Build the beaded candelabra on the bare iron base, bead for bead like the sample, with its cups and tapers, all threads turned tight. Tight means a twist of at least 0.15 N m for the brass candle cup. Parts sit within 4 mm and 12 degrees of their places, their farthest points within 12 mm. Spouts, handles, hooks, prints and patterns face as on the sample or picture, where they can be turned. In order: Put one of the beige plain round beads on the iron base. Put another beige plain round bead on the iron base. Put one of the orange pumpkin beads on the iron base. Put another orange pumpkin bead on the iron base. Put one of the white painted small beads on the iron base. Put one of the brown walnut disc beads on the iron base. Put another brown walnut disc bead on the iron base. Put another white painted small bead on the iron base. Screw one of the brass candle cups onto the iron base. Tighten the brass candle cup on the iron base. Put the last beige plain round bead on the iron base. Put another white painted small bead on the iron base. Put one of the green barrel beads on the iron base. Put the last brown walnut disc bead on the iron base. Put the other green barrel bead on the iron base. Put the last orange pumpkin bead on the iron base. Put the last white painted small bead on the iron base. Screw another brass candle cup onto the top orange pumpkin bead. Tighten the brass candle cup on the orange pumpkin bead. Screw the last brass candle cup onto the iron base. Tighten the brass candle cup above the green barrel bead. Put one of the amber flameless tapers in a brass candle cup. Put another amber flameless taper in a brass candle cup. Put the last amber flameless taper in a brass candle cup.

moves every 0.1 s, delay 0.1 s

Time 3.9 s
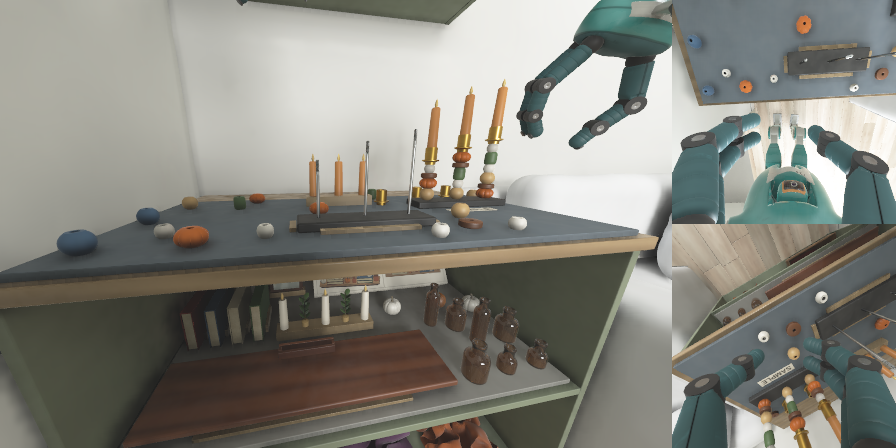C515 R573491339479593529406472520042t500470646i512529647m488529647e630457266 L478451329500600500600500509052t500535646i512466647m488466647e422419287 E496516

R490511516e495510514
R495506507e497504507
R498502502501500500500
hold
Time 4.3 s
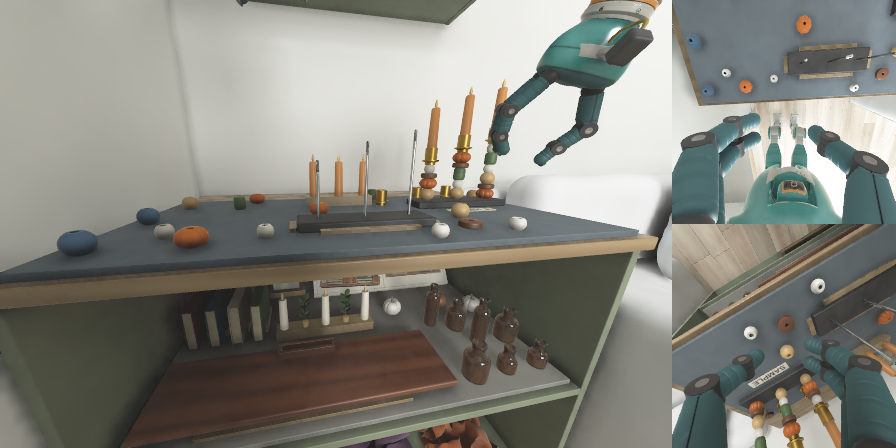C515 R570495343479593531406472520042t500470646i512529647m488529647e629460270 L478451329500600500600500509052t500535646i512466647m488466647e422419287 E496516

hold
hold
R499502505
R498505511499501498500
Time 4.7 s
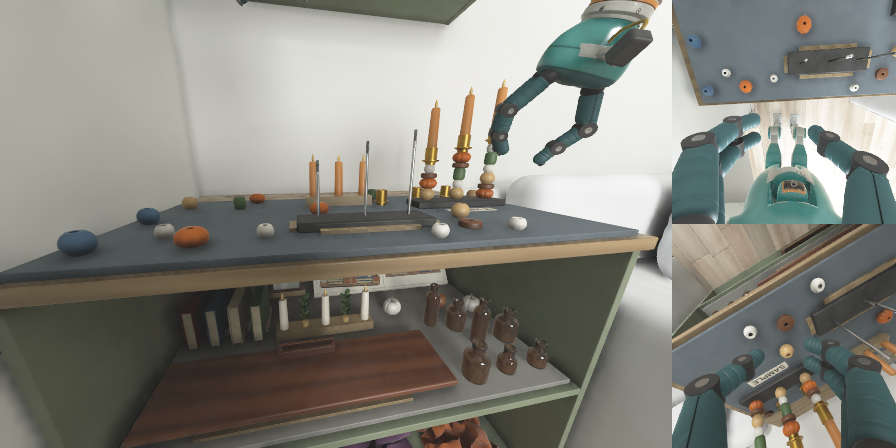C515 R570495344479592532406471520042t500470646i512529647m488529647e629461271 L478451329500600500600500509052t500535646i512466647m488466647e422419287 E496516

R496510521499502496500
R493514531499502494500
R492518538498502493500
R492520541498502492500
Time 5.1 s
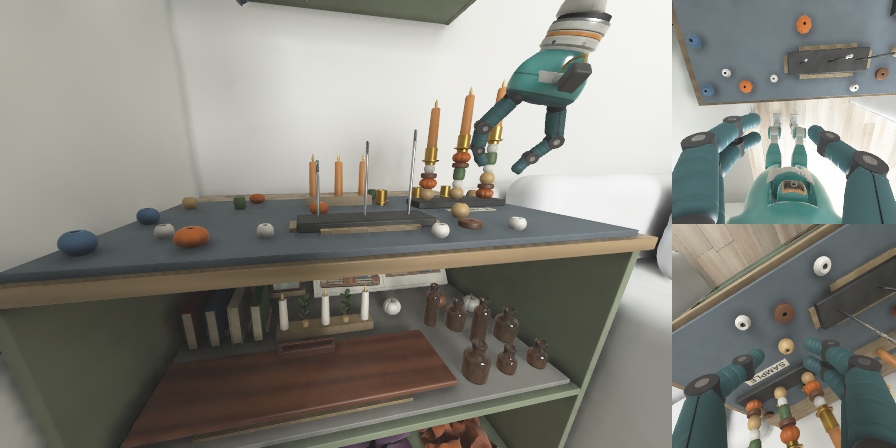C515 R567501356487595529405479523042t500470646i512529647m488529647e620468284 L478451329500600500600500509052t500535646i512466647m488466647e422419287 E496516

R492519540499502492500
R493516535499502493500
R495512525499501495500
R497507515500501497500
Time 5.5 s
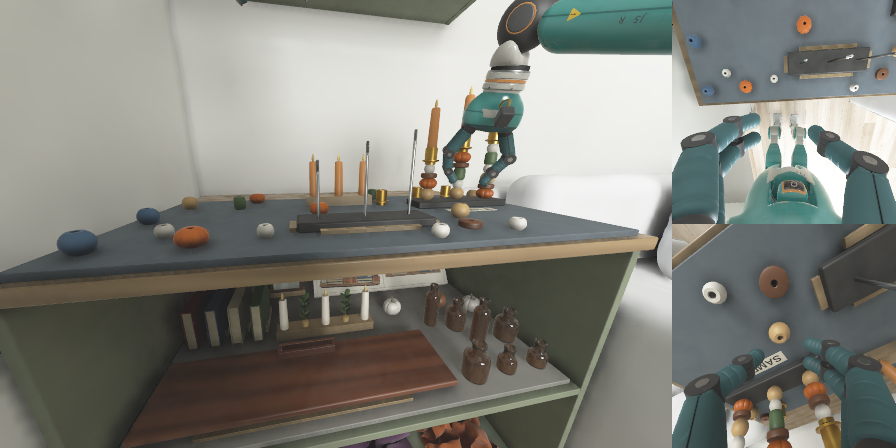C515 R564508370497596527404489525042t500470646i512529647m488529647e608472296 L478451329500600500600500509052t500535646i512466647m488466647e422419287 E496516

R499503507
hold
hold
hold
R501505499
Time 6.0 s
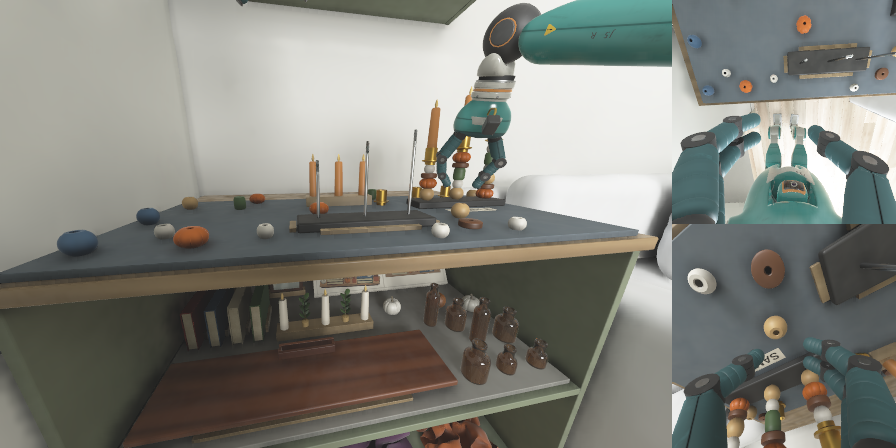C515 R564509372498596527404491526042t500470646i512529647m488529647e606473297 L478451329500600500600500509052t500535646i512466647m488466647e422419287 E496516

R503511499
R504520498
R505526498
R503525499
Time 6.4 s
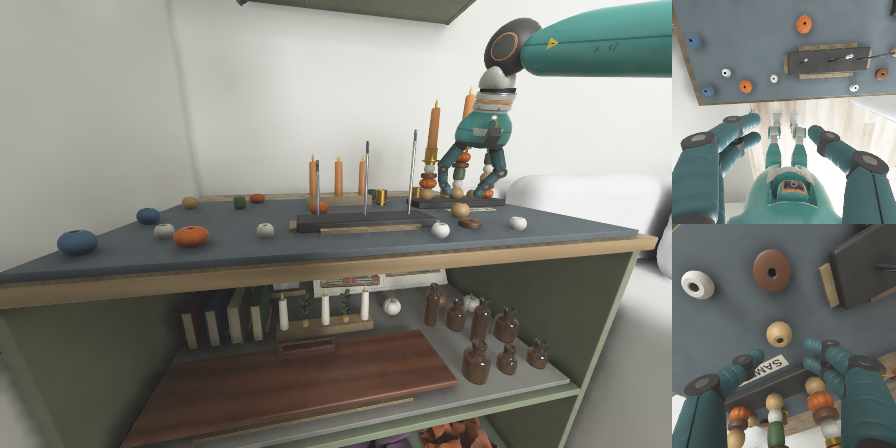C515 R566517372498596527404491526042t500470646i512529647m488529647e608476296 L478451329500600500600500509052t500535646i512466647m488466647e422419287 E496516

R501519500
R499514500
R500511500
R500506500
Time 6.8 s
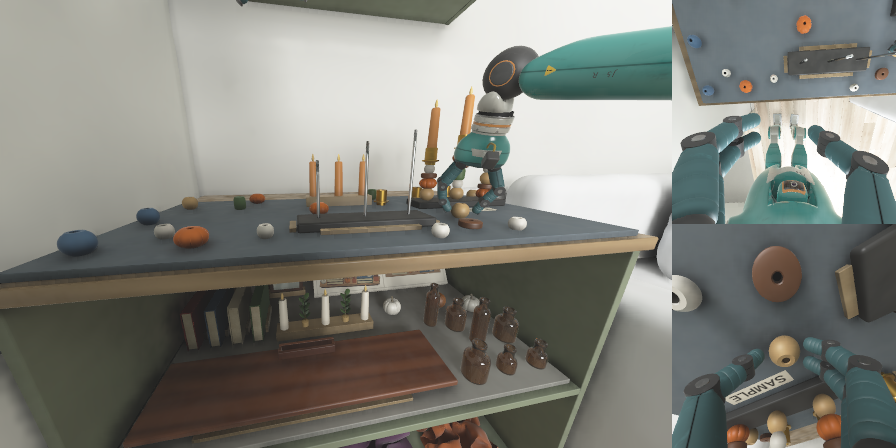C515 R566524372498596527404491526042t500470646i512529647m488529647e609479295 L478451329500600500600500509052t500535646i512466647m488466647e422419287 E496516

hold
hold
Rt500505500i500495500m500495500
hold
Rt500505500i500495500m500495500
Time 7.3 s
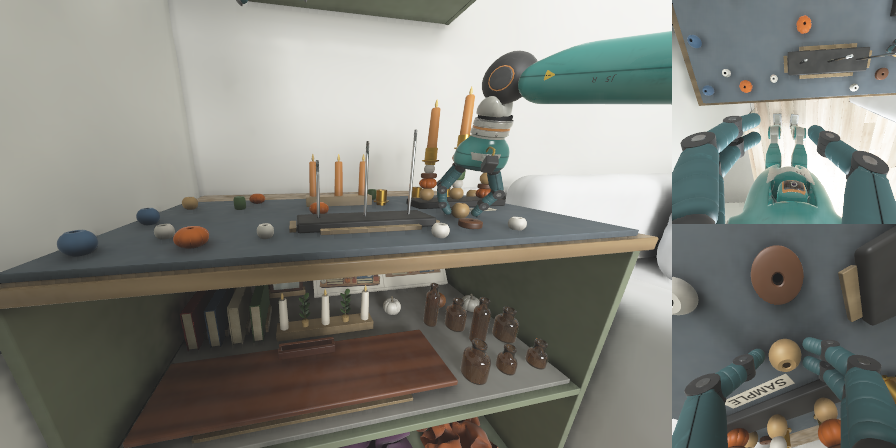C515 R566524372498596527404491526036t500473646i512526647m488526647e609479295 L478451329500600500600500509052t500535646i512466647m488466647e422419287 E496516

Rt500502500i500499500m500499500
Rt500506498i500496499m500496499
Rt500503500i500497500m500497500
Rt500506498i500495499m500495499
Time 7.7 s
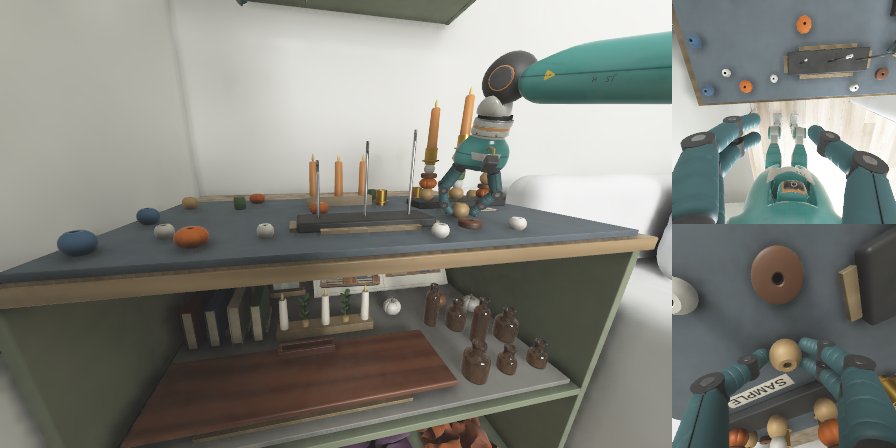C515 R566524372498596527404491526030t500476645i512524647m488523647e609479295 L478451329500600500600500509052t500535646i512466647m488466647e422419287 E496516

Rt500512496i500490497m500491497
Rt500517494i500487496m500487496
Rt500515495m500488496
Rt500516494i500487496m500488496
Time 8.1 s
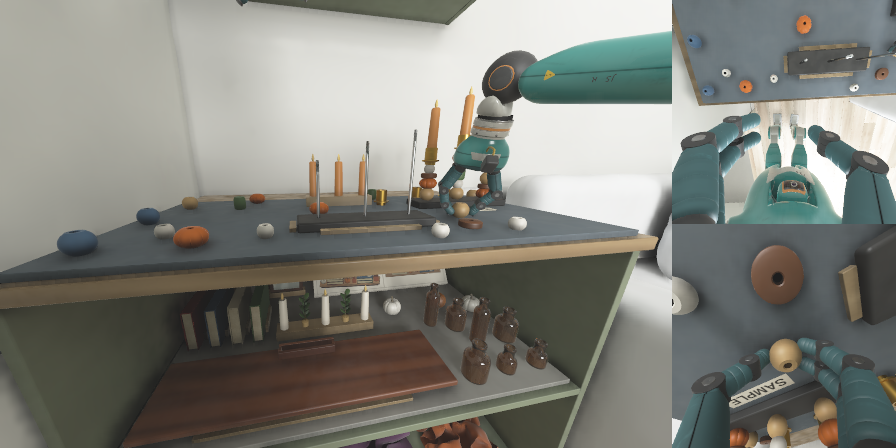C515 R566524372498596527404491526027t500478645i512522646m488522646e609479295 L478451329500600500600500509052t500535646i512466647m488466647e422419287 E496516

Rt500515495
Rt500514495i500488496m500489497
hold
Ri500488497
R500496500t500513496i500489497
R500490500
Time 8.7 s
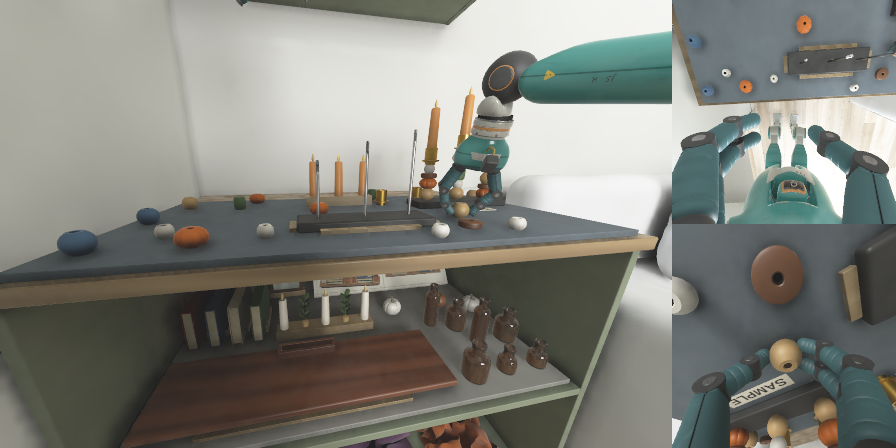C515 R566524372498596527404491526027t500478645i512522646m488522646e609479295 L478451329500600500600500509052t500535646i512466647m488466647e422419287 E496516

R499483498500499500500
R497479494
R490478486500498500500t500512496m500491497
R482478475500495500500i500490497
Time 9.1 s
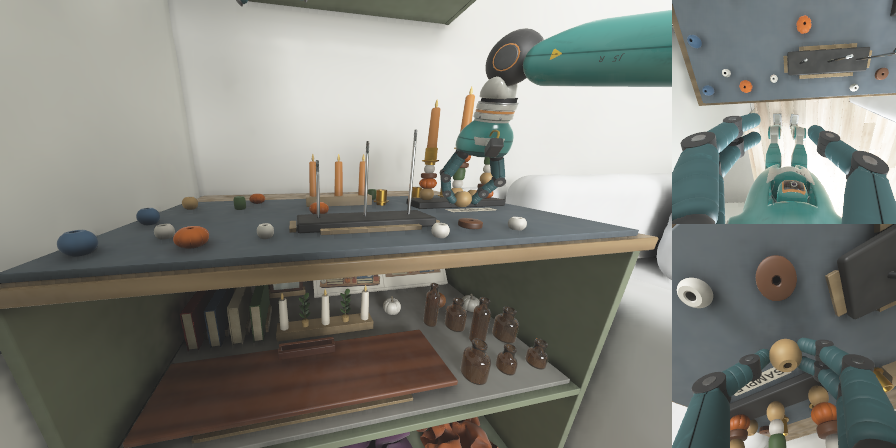C515 R564515369497596528403490524027t500478645i512522646m488522646e609476295 L478451329500600500600500509052t500535646i512466647m488466647e422419287 E496516

R475478466500494500500
R469476464500493500500t500511496
R464473469500493500500
R460471476499493500500
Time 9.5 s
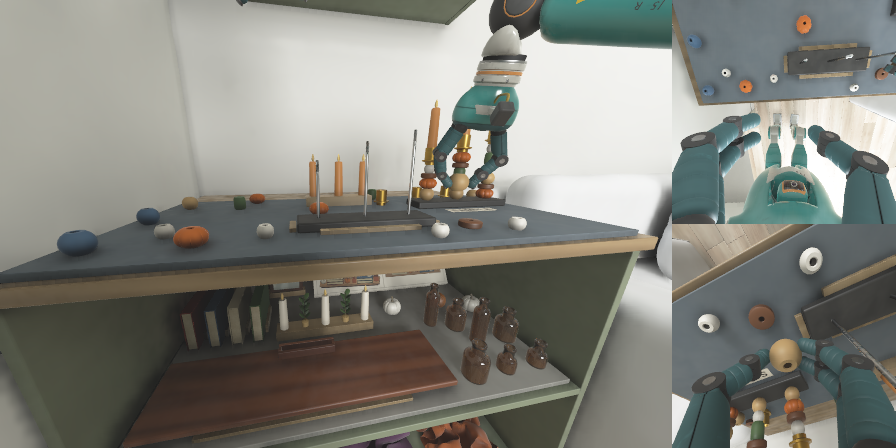C515 R551505355495596528401491514027t500478645i512522646m488522646e610472295 L478451329500600500600500509052t500535646i512466647m488466647e422419287 E496516

R457471484499492500500
R455471492500492500500t500512496e469486523
R453471500500492500500e465479523
R453471508499493500500e462475521
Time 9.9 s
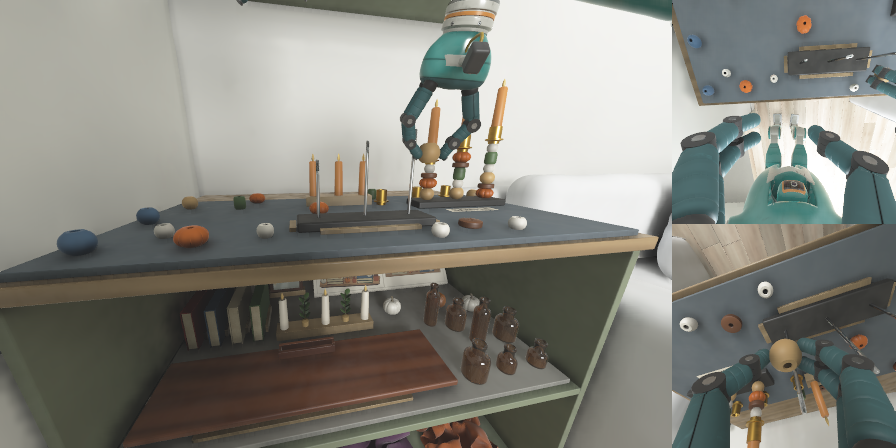C515 R532492350492596527400491503027t500478645i512522646m488522646e597465304 L478451329500600500600500509052t500535646i512466647m488466647e422419287 E496516

R455473513500493500500e459477519
R458476516500493500500e460476515
R465482515500494500500e467478510
R477486511500496501500
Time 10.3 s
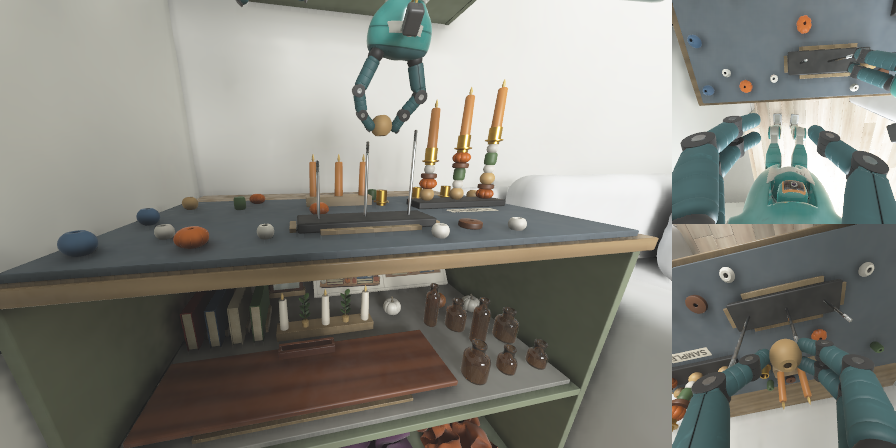C515 R514482356490596525401491493027t500478645i512522646m488522646e580455310 L478451329500600500600500509052t500535646i512466647m488466647e422419287 E496516

R488493506
R496497503
R499500501501500500500
R500500500
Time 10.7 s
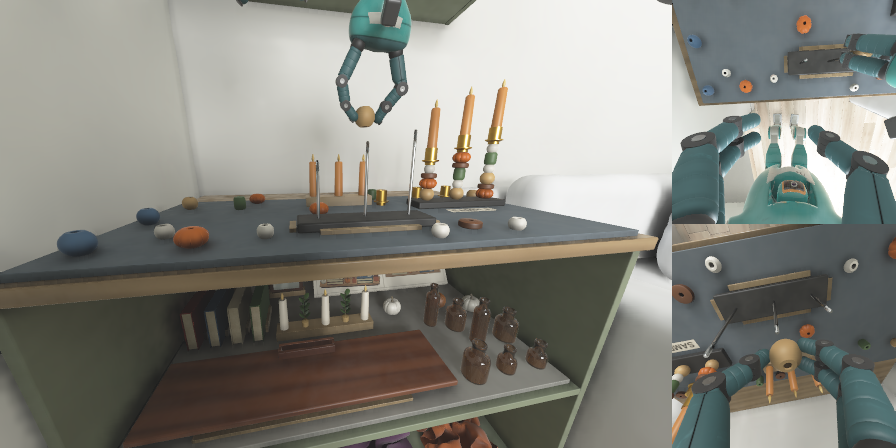C515 R510480358489596525401491491027t500478645i512522646m488522646e577454311 L478451329500600500600500509052t500535646i512466647m488466647e422419287 E496516

hold
R502503499
R505508498
R505513498
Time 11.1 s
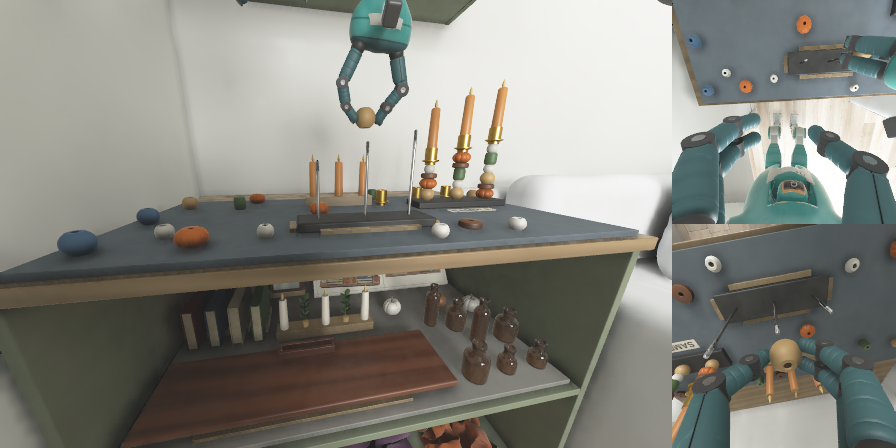C515 R511481357489596525401491491027t500478645i512522646m488522646e578455310 L478451329500600500600500509052t500535646i512466647m488466647e422419287 E496516

R503516498
R501517499
R500519500
R500525500
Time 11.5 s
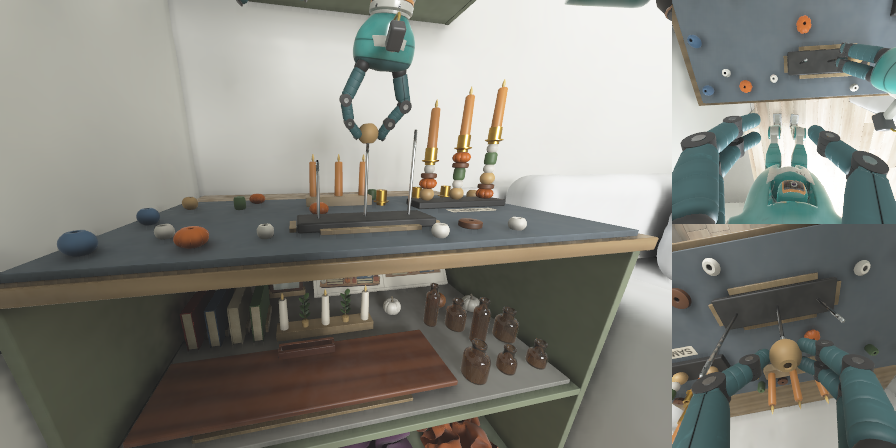C515 R512489357489596525401491491027t500478645i512522646m488522646e581459310 L478451329500600500600500509052t500535646i512466647m488466647e422419287 E496516

R500534500
R500541500
R500544500
R500542500
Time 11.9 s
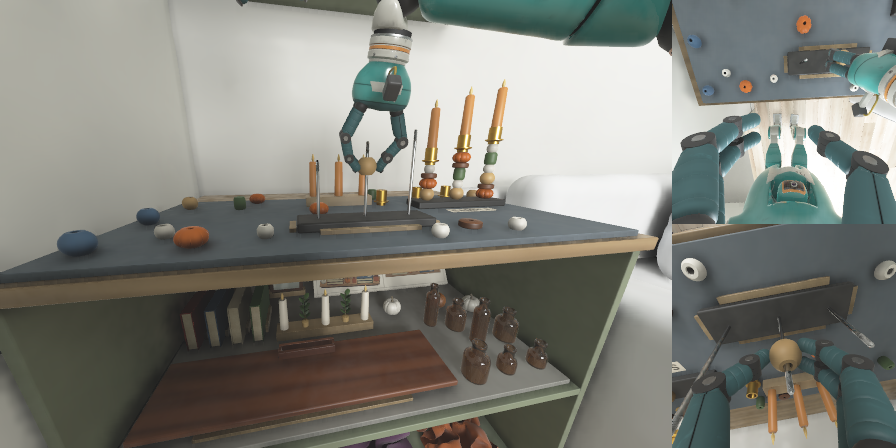C515 R512505357489596525401491492027t500478645i512522646m488522646e583468310 L478451329500600500600500509052t500535646i512466647m488466647e422419287 E496516

R499539499
R499531499
R500520500
R500510500t500506498i500495499m500495499
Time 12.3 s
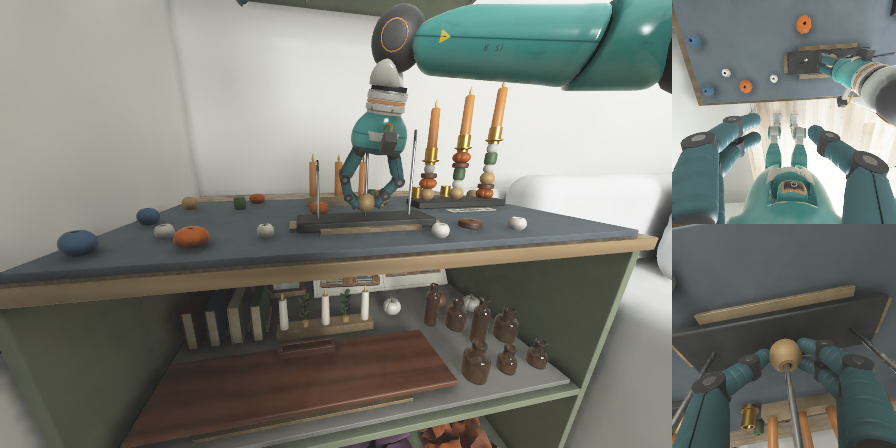C515 R512519357489596525401491492027t500478645i512522646m488522646e584475309 L478451329500600500600500509052t500535646i512466647m488466647e422419287 E496516

R500504500t500501500i500500501m500500501
Rt500499500i500502500m500502500
Rt500498500i500503500m500503500
Rt500496499i500504499m500504499
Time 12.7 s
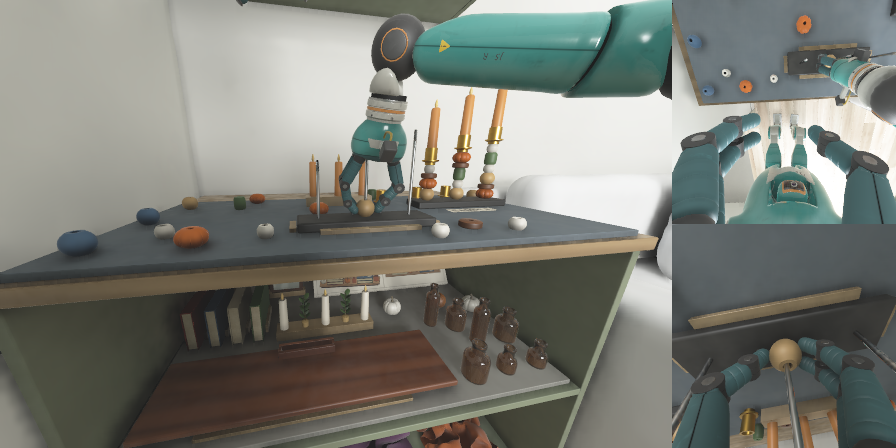C515 R512520357489596526401491492031t500476645i512524647m488524646e584475309 L478451329500600500600500509052t500535646i512466647m488466647e422419287 E496516

Rt500497500
R500500500t500497500m500502500
Rm500502500
hold
Rt500499500
hold
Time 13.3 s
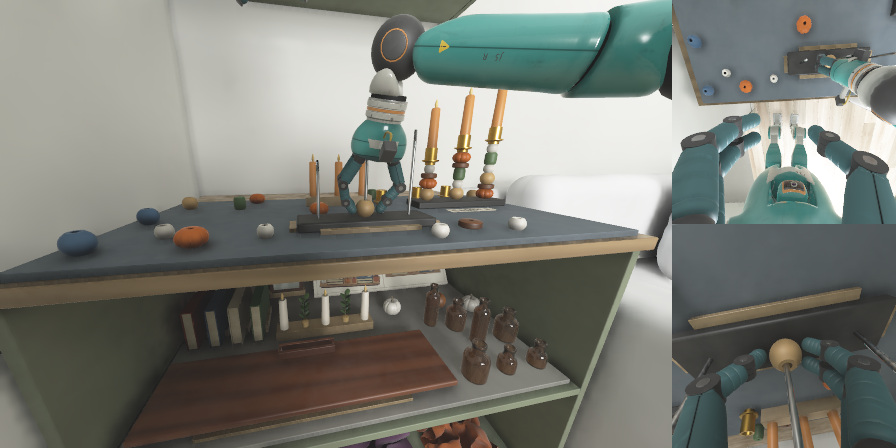C515 R512520357489596526401491492039t500471645i512527646m488528646e584475309 L478451329500600500600500509052t500535646i512466647m488466647e422419287 E496516

Rm500500501
hold
R500497499
R500491497
R501482490
R501473481i500501501
R505471473499500500500e512483496
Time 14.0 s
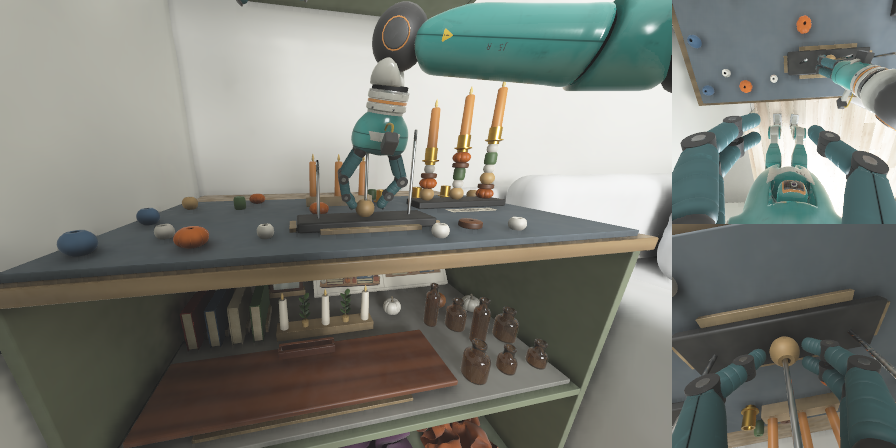C515 R513514354489596526401491492039t500471645i512527646m488528647e586472309 L478451329500600500600500509052t500535646i512466647m488466647e422419287 E496516

R513476468498501499500
R523484467497502499500
R534492468495503498500
R542498470493504498500
